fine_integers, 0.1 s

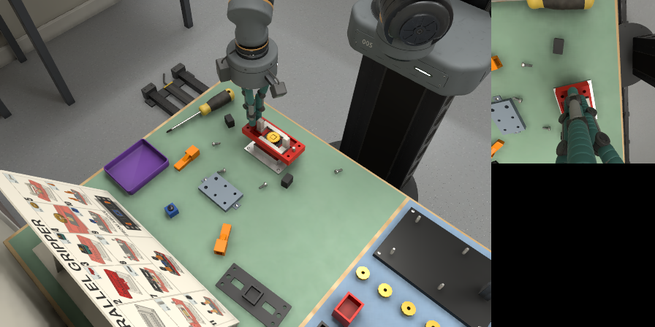R 380 -150 78, 0 0 -100, -86 -50 0, 6. Base. Camera 840 297 809, -40 -42 -82, -69 72 -3
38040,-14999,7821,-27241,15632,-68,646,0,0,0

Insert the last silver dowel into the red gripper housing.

38040,-14999,7521,-27240,15629,-61,0,4,-8,0
